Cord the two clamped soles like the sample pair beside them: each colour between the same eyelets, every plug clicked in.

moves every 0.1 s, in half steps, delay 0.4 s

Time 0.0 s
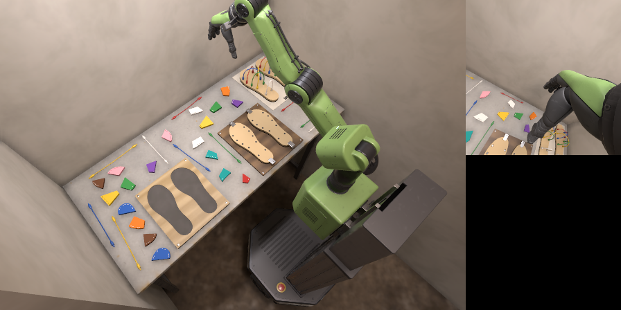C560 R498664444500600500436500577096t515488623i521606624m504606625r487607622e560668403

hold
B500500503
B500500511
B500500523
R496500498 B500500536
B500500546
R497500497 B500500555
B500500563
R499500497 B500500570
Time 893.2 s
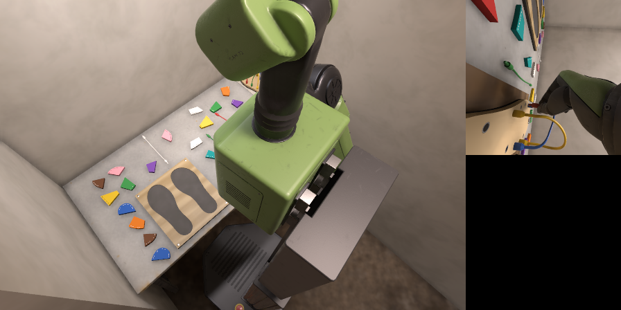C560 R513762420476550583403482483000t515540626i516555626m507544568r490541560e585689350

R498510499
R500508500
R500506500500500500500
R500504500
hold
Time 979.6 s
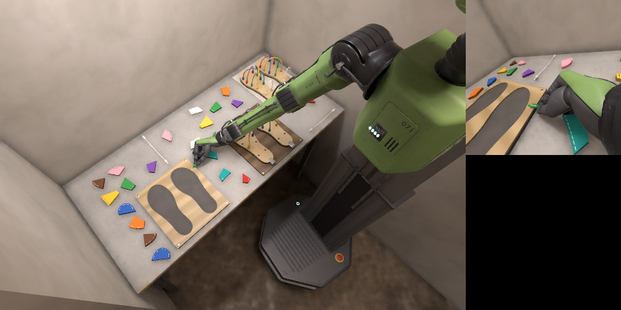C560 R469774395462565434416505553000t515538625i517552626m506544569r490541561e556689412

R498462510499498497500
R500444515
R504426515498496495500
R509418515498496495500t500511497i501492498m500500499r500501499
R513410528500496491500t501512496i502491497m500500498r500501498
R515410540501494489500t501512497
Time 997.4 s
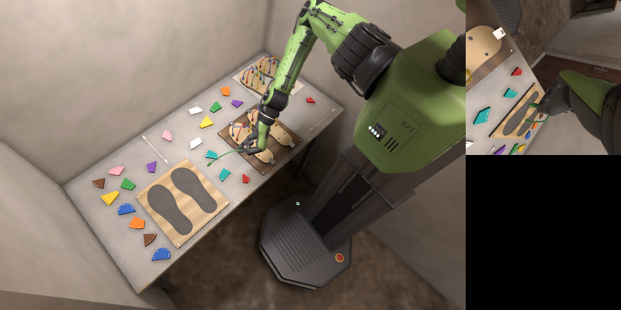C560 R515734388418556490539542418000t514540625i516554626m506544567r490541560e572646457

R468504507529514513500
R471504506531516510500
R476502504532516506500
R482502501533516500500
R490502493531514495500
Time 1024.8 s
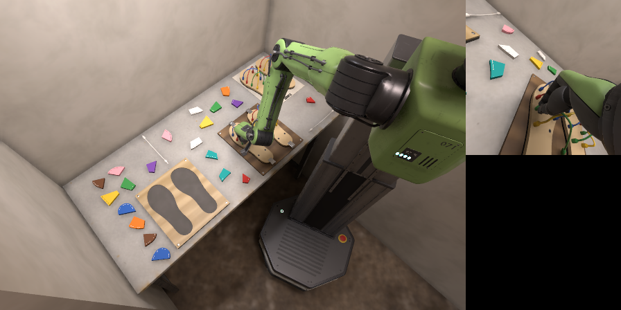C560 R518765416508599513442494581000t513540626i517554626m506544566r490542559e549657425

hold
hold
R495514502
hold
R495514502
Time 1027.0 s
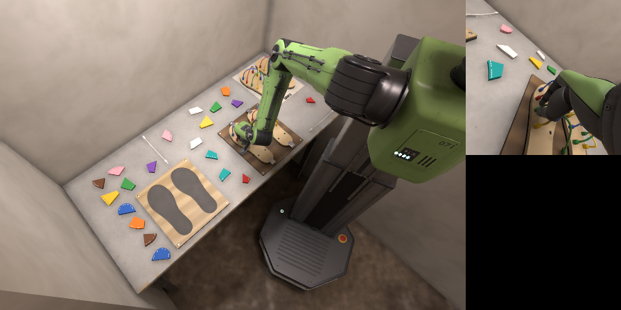C560 R517765417507599513443494582005t515533624i515561626m506544574r490540565e549658425

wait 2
R500496500
R500492500i499501501m500499499
R498482499501500503500i499502501
R497470497503500503500
R497454497509500504500
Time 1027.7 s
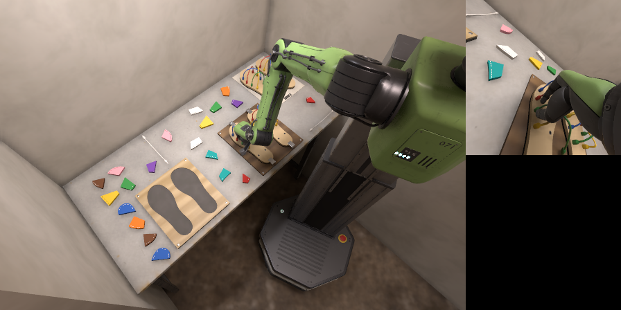C560 R517765417507599513443493582007t515531624i516562625m506544576r490540566e549657425

R500444496515500505500i500500499
R500444496515500505500i500499499
R502450496513500506500
R501462498511502505500
R501476498
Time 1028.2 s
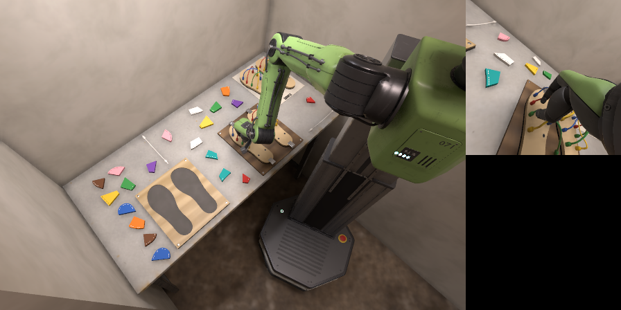C560 R517755417504598519443486581007t515531624i515563626m506543575r490540566e545652427

R501490498504500502500
hold
R500500500
hold
R497498497500498500500t500498500i500502500
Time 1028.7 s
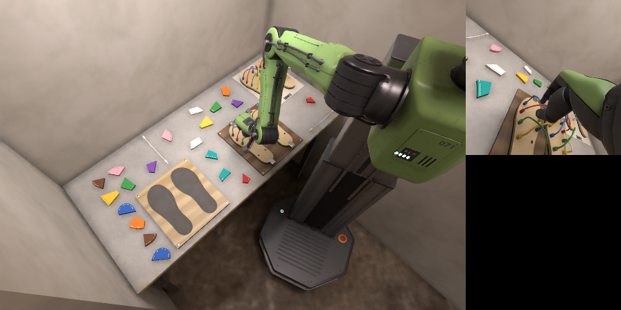C560 R517747416500596527444478580006t515531624i515562625m506543575r490540566e543649428

R488494483501492498500
R476486467503484495500
R462478445506476492500
R453472430507470490500
R449470424507466490500
R452470423507466490500
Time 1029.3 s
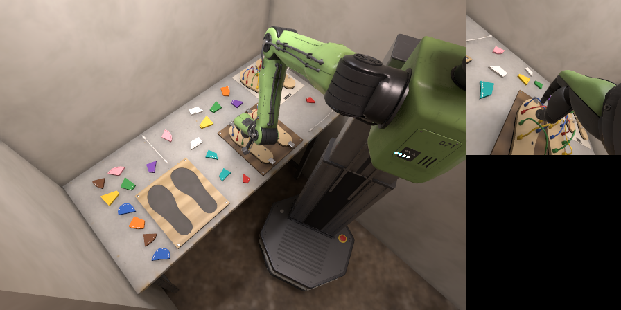C560 R514745413500596528439478576008t515530624i516563625m506543575r490540566e540649427

R455470422507466490500
R456470420507466490500
R456470420507466490500
R457470421507466490500
R461472422507466490500
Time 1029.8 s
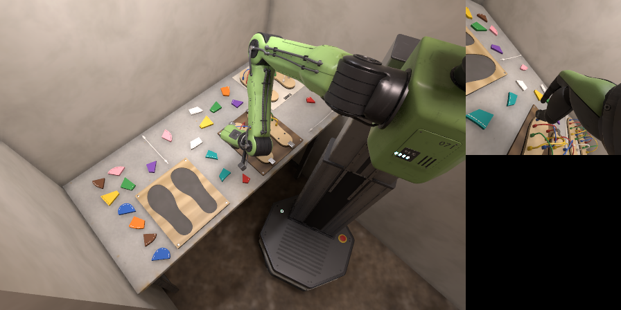C560 R502737393500594534417481553009t515529624i516563625m506543575r490540566e529650421

R464472421507466490500
R465474424507464490500
R466476425507464490500
R470476427507466490500
R473478430507466490500
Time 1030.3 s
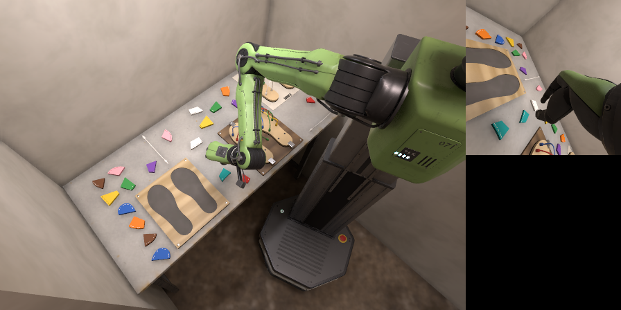C560 R491730372497591540404486523009t515529624i516563625m506543575r490540566e521654413

R476482434507466490500
R479484435508466493500
R483484437508466493500
R484486440508464493500
R487490443508464493500
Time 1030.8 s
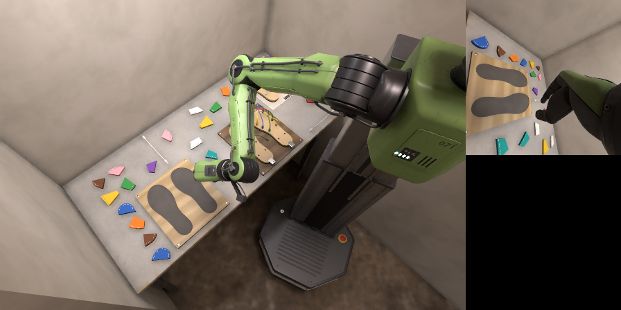C560 R483724353491589545401495491009t515529624i516563625m506543575r490540566e517659405

R490494445508466493500
R494494446508466493500
R497496450509466495500
R497498459506470496500
R500500467505476498500
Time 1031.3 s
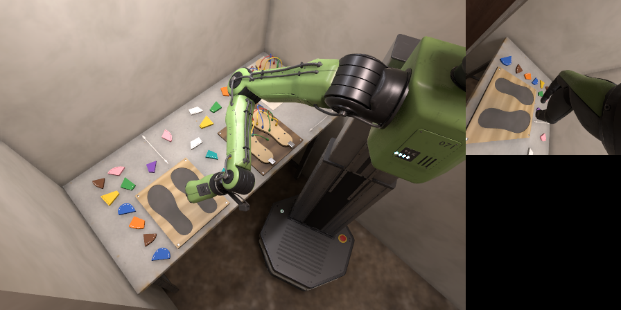C560 R478721337483586547408504460009t515529624i516563625m506543575r490540566e517666398

R501500478503484497500
R501500487503490499500
hold
R501500498
hold
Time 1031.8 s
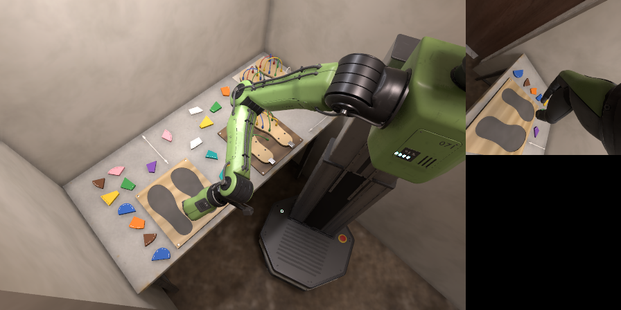C560 R477720327474584547421510439009t515529624i516563625m506543575r490540566e519671393

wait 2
B500500493
B500500480
R501500503 B500500464
B500500451
B500500441
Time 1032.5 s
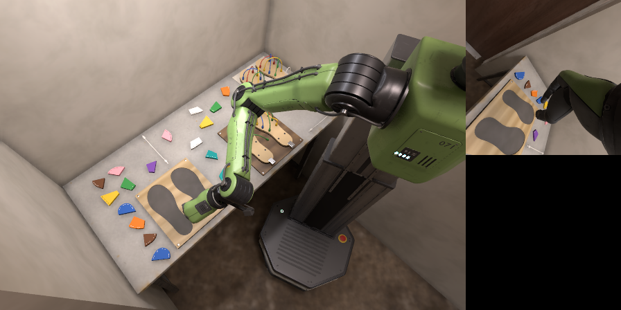C560 R477720327473584547422510438009t515529624i516563625m506543575r490540566e519672393

B500500433
B500500427
R502500501 B500500424
B500500425
B500500429
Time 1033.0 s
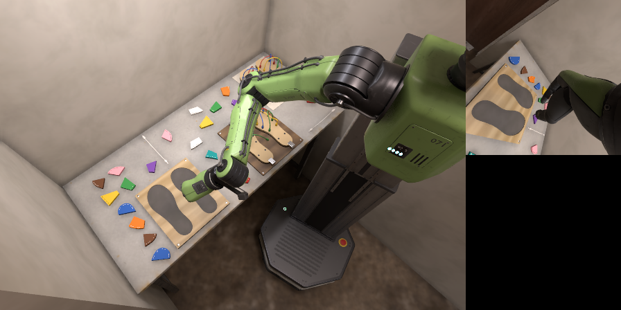C560 R475720350481584551413510451009t515529624i516563625m506543575r490540566e528672410

R500498500 B500500435
B500500445
R499498497 B500500456
B500500469
B500500483
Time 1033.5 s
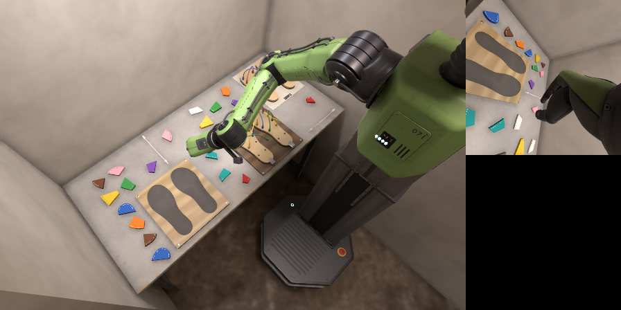C560 R480720387496584554403510477009t515529624i516563625m506543575r490540566e547671431

R499500497
hold
R499500497
hold
hold
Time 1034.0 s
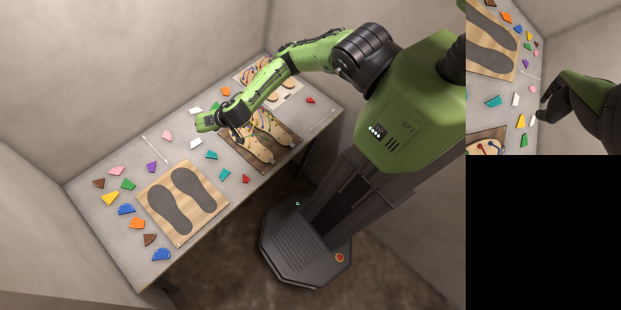C560 R485720403502584554401510489009t515529624i516563625m506543575r490540566e556672437

hold
R513512500501492498500
R529526500501482494500
R547540502502474490500
R560548504502468486500
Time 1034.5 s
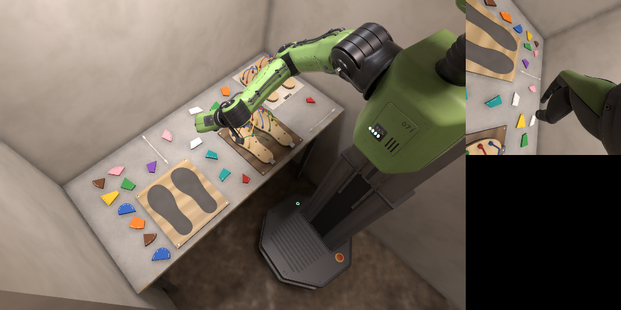C560 R485720403502584554401510489009t515529624i516563625m506543575r490540566e555672437

R571552504500466485500
R575552504500466485500
R578550507501466483500
R582550509501466483500
R585548511499466482500
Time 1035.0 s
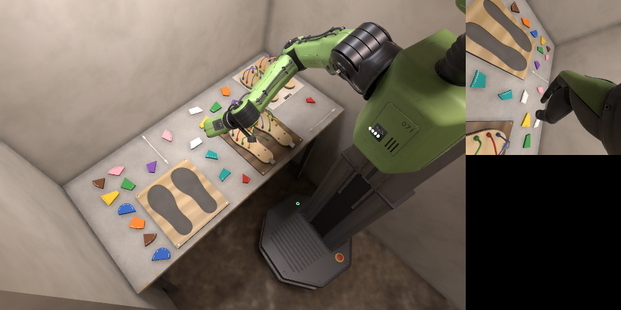C560 R496729404498583555407519469009t515529624i516563625m506543575r490540566e565668443

R590548515499466482500
R590546520501466483500
R590546524500466485500
R589548528500464487500
R584550532501464489500
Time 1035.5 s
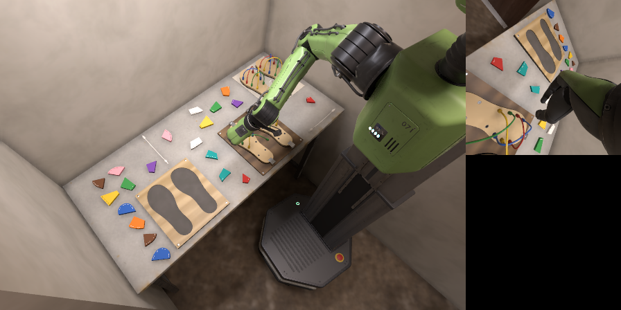C560 R516742406493583555426532442009t515529624i516563625m506543575r490540566e578661449

R574550534502466492500
R562546533502470496500
R542534524501480498500
R524522515500488500500
R511514510500492500500
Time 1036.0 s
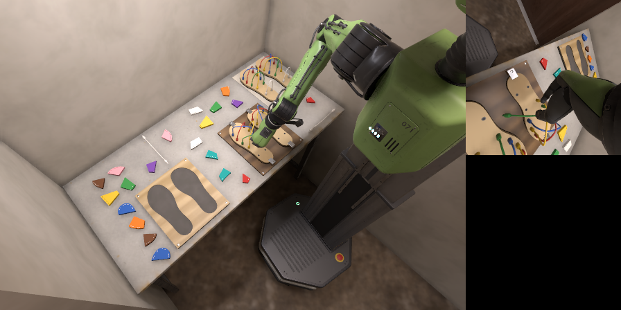C560 R538755413486584552453541422009t515529624i516563625m506543575r490540566e592656450

R506508505
hold
hold
hold
R501506503502494501500t500502500i500499500m500500499
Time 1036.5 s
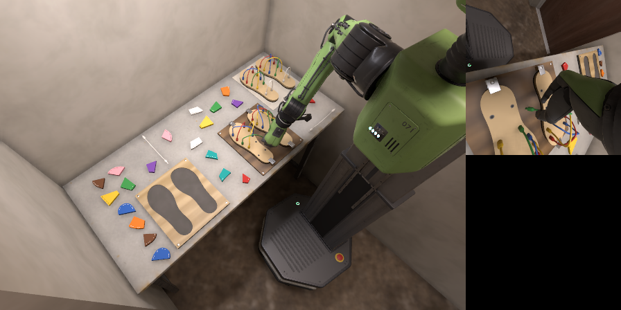C560 R546762418479584550465542416009t515529624i516563625m506543575r490540566e598656449

R502514505504490502500t500507499i500495499m500500498r500501499
R502516505504490502500t500502500i499500500m500500499r500500501
R500514504504492502500t500505499i500496499m500500499r500500499
R501510503502494501500t500499500i500501500m500500501r500500501
R501504503502496501500t500504499i500496499m500500499r500500499
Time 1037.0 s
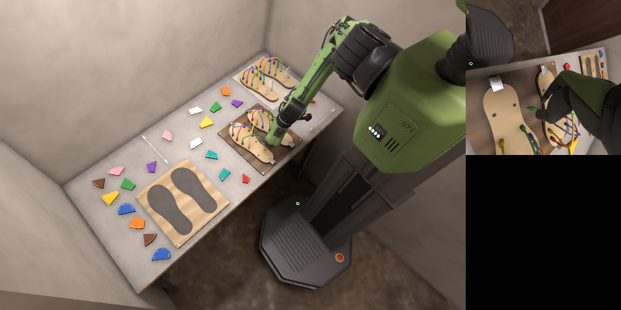C560 R547764419476583550468542415006t515531624i516562625m506543574r490540565e598657448

Rt501507498i501494498m500500497r500500497
hold
R500500500t499496502i499504502m500500502r500500502
Rt499493502i499506502m500500502
Rt499494502i499507502m500500503
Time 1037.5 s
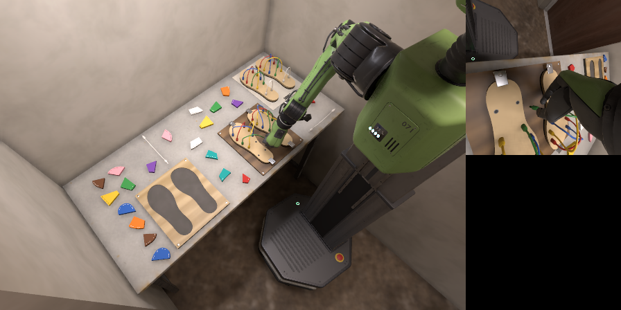C560 R547766420473582551472544415000t516537623i516557624m506543572r490540565e599659447

R496504500499500502500i500501500
R491508500498498504500t500499500
R489510504
R490510507
R495510506
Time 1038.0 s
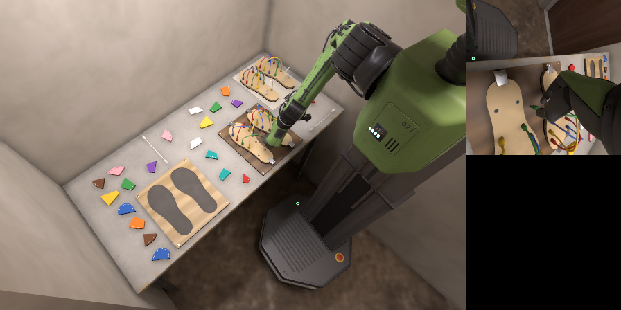C560 R546766420472582551472544415004t515533624i516561625m506543574r490540566e599659447

R498508504500500500500
R497504501
R497502501500500500500
hold
R500500500
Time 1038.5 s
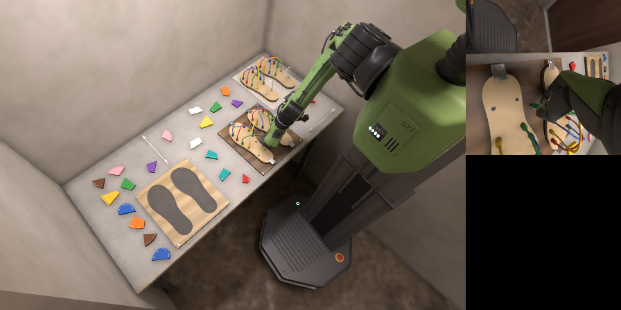C560 R544769421471581550472543414004t515533624i516560625m506543574r490540566e599661446

Rt500504500i500498500
Rt500505500i500497501
Rt500505500
Rt500505500i500496500
Rt500504500i501494500
Rt500504500i501494500
Rt500503500i500497499
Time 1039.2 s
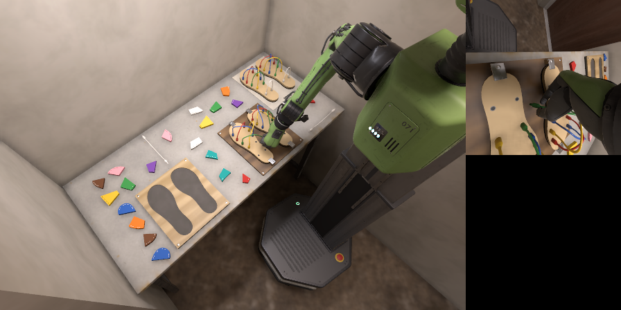C560 R544769421470581550471543414000t515536624i516559626m506543574r490540566e599661445

Rt500507498i501492497m500500499r500500499
Rt500508498i501492498m500500497r500500497
hold
Rm500500497r500500497
Rt500508498m500500497r500500497
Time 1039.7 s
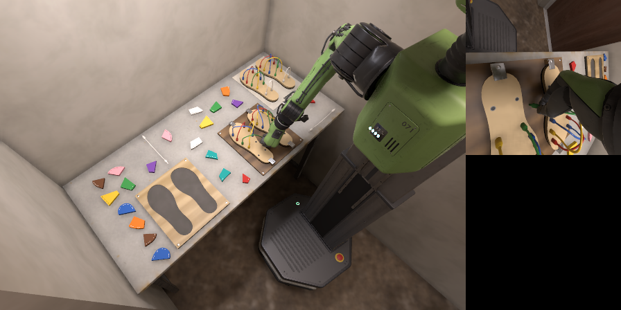C560 R544769421470581550471543414000t515538625i516554626m506543574r490540566e599661445

hold
Ri501491497m500501498r500501498
Rt501508497m500501498
Rr500501499
Rt500504498i501494498m500500501r500500501
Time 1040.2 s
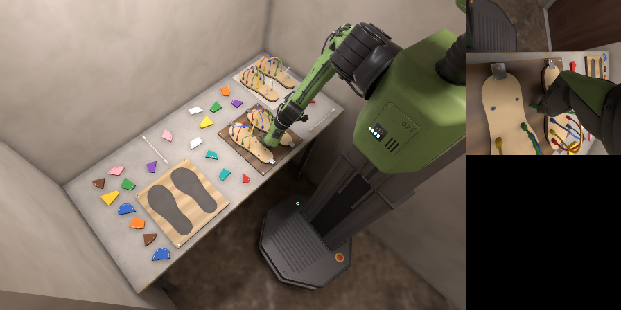C560 R544769421470581550471543414000t515540625i516555626m506543570r490540562e599661445

Rt500498499i500501499m500499504r500499503
Rt500494500i500505499m500500506r500499505
Rt500493500i499506499m500500505
Rt500493500i499506499m500500502r500500503
Rt500497500i499503500m500500501
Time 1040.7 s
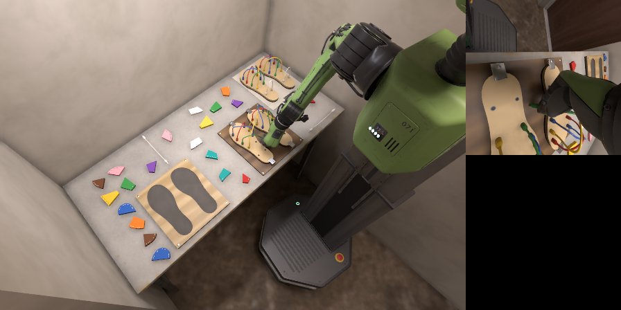C560 R544769421470581550471543414000t515540625i516555626m506544568r490541561e599661445

hold
Rt500501500
hold
hold
R499502502
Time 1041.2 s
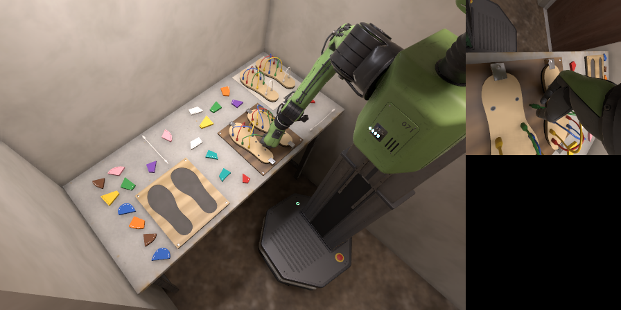C560 R544769421470581550471543414005t515533624i515561625m506544574r490540566e599661445

R497502501t500504500i500496500
R497502501500500500500t500505500
Rt500505500i501495500
Rt500505500i501495500
Rt500505500i501495500
Rt500502500i500497500
Rt501507498i501493498m500500499r500500499
Ri501493498m500500497r500500497
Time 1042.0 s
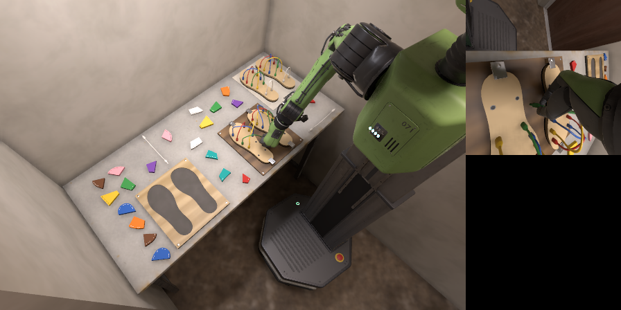C560 R544769422470581550471543414000t515538625i516556626m506544574r490540566e598661445

hold
Rt500507498m500500497r500500497
Rm500500497r500500497
Rt500508498i501493498m500500497
Rr500501498
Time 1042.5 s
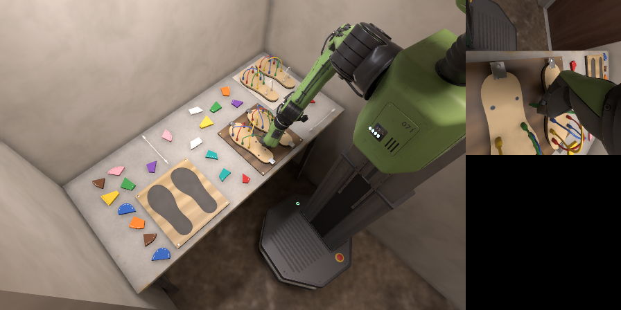C560 R544769422470581550471543414000t515539625i516555626m506544572r490540564e598661445

Rm500500498
Rt500509497r500501499
R500498500i501492497
R498492504495496502500r500500499
R497486505489492504500
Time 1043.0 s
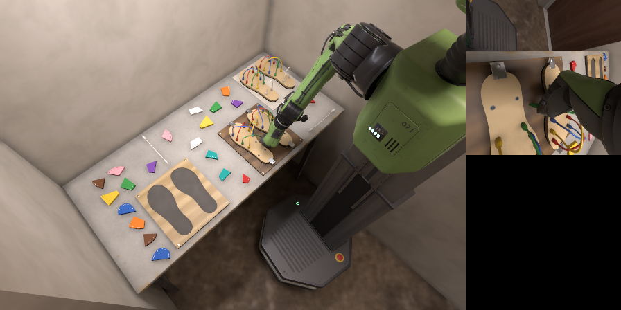C560 R544769422470581550471543414000t515539625i516554626m506544568r490541560e598661445

R496482505483484508500
R494482499477476511500
R493486497475474515500
R494490495477474516500
R494490493478476519500
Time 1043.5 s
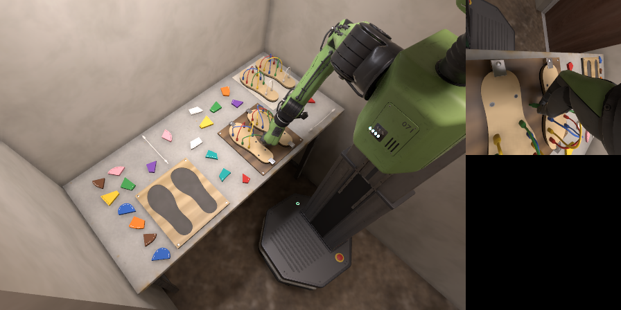C560 R543767422465583543475536410000t515539625i516554626m506544567r490541559e596657449

R492490494479476521500
R491490496479478526500
R493490497480480528500
R493488497480482528500
R492486498482484529500
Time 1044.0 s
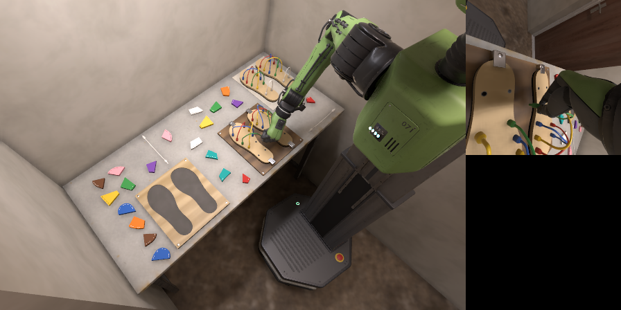C560 R540764420445582514494513401000t515539625i516554626m506544567r490541559e594654451

R489486504483488532500
R487488505483490532500
R487498505486498526500
R489512506489504519500
R493518501493508510500
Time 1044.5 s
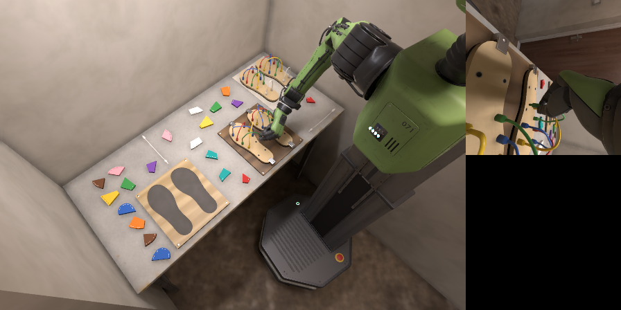C560 R537760419424565491509496400000t515539625i516554626m506544567r490541559e595660447

R498516499498506504500
R501512498500504500500
hold
R500504500501502498500
R500502500
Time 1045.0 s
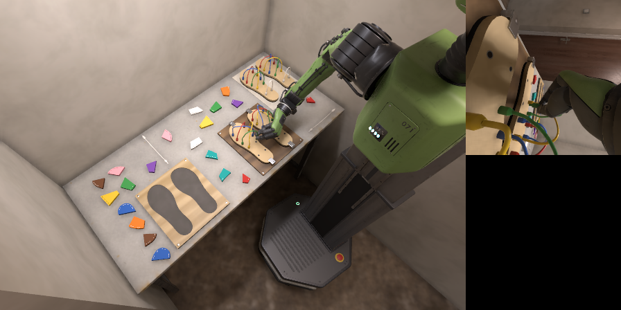C560 R534761420415552488508489401000t515539625i516554626m506544567r490541559e594669440

hold
hold
R498504499499502497500
R498510499496506494500
R498510499495506496500
R499508497
